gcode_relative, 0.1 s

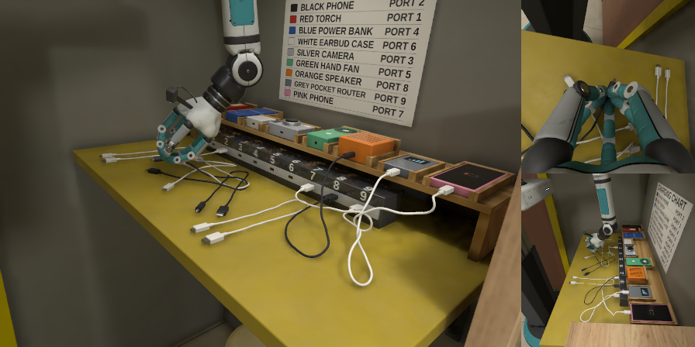R 372 129 58, -55 33 -77, 69 70 -19, 8, tips 0 -13 145, 10 -4 144, 7 9 145, -5 11 144, -10 -6 144. Base. Camera 28 -582 300, 62 71 -34, 77 -64 5

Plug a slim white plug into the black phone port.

G91 G1 X-1.7 Y-6.3 Z-0.7 A0.1 B-0.1 C4.2 S0.0
